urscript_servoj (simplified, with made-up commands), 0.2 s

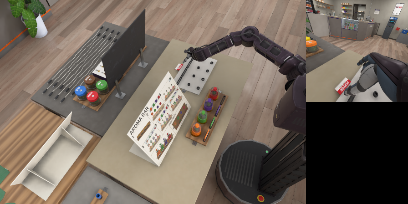R joints 99 36 -124 72 53 -68 148, 669 -315 123, 53 2 -85, 10 -99 4, 49, tips 13 -2 105, 13 81 106, 5 37 62, -8 33 56, -18 33 50. Torso joints 667. Base. Camera 399 703 1201, 26 -48 -83, -93 -37 -8
servoj([1.7269, 0.6230, -2.1558, 1.2652, 0.9245, -1.1883, 2.5857])
rq_move(101)
set_thumb([0.013, -0.002, 0.105])
set_index([0.013, 0.081, 0.106])
set_middle([0.005, 0.037, 0.062])
set_ring([-0.008, 0.033, 0.056])
set_little([-0.018, 0.033, 0.050])
set_torso([0.667])
set_base([0.000, 0.000, 0.0000])

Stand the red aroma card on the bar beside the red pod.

servoj([1.7256, 0.6229, -2.1558, 1.2623, 0.9247, -1.1864, 2.5843])
set_ring([-0.008, 0.034, 0.056])
set_base([0.033, 0.051, -0.0726])
